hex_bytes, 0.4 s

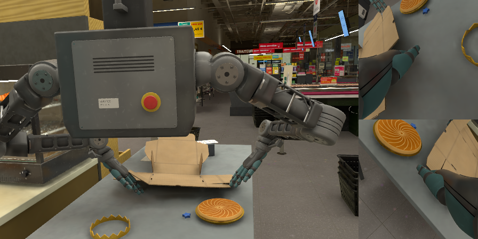R 305 477 1164, 23 97 2, -97 23 -8, 29, tips 56 104 74, 26 140 101, 4 155 101, -17 145 97. L -272 474 1107, -25 97 -1, -97 -25 -9, 28, tips 56 -104 74, 26 -141 101, 4 -154 102, -18 -145 97. Base. Camera 1344, -1 17 99, 100 4 0

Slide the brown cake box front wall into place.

83980E973800800800B578008008008008008007FD7F4803800800800815764941800800800B418008008008008008008008008008007FC7EF800800800
